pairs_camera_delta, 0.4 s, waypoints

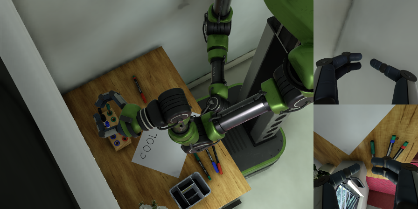R 157 187 1943, -7 71 70, 88 -29 39, 22, tips 0 -20 130, 12 19 130, -12 19 130. L -171 14 1339, -88 -25 40, -29 96 -4, 17, tips 0 18 130, 12 -16 131, -12 -16 131. Base. Camera 1962, -1 -36 -93

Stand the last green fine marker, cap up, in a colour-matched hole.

R: position x=+7 y=+11 z=+29 rotation rx=+1.4 ry=-1.7 rz=-1.4 grip=+1 thumb thumb_x=+0 thumb_y=+0 thumb_z=+0 index index_x=+0 index_y=+0 index_z=+0 middle middle_x=+0 middle_y=+1 middle_z=+0 | L: position x=+0 y=+0 z=+0 grip=+1 thumb thumb_x=+0 thumb_y=+0 thumb_z=+0 index index_x=+0 index_y=+0 index_z=+0 middle middle_x=+0 middle_y=+0 middle_z=+0 | base forward=+0 left=+0 turn_left=+0.0
